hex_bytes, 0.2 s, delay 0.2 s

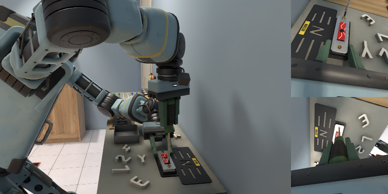R 65 215 642, 1 100 1, -84 2 -54, 29. L 54 361 747, 11 50 -86, -99 1 -12, 42. Base. Camera 381, 0 22 98, 100 1 0

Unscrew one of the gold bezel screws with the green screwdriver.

7F0808801804805D0DFFF800800800800800800B98800800800
